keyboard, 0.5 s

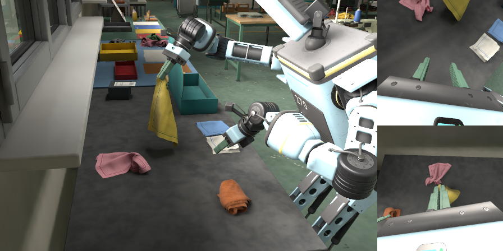R -93 395 1375, -55 78 -30, -47 0 88, 3. L 124 566 1142, -50 75 44, 67 1 74, 50. Base. Camera 710, 1 40 92, 100 -2 0

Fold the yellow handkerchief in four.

R> d28 r38 s22 k1 q1 j1 z2
